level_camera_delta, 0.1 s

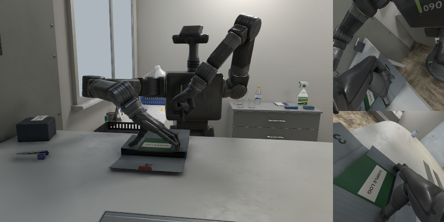R -41 324 872, 1 100 -1, 99 -1 -14, 96, tips 15 -36 106, 21 130 107, 4 129 108, -12 131 105, -31 125 84. L 72 272 1101, -1 98 -22, 92 -8 -39, 0, tips 21 -44 80, 18 -48 125, 6 -43 74, -10 -40 67, -22 -38 60. Camera 346, 0 21 98, 100 0 0

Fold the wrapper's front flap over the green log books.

R499504500501500501500t501501501i500500500m500498502r500500500l500500500 L493511520493528496500t501500500i499500500m500500500r500500500l500500500
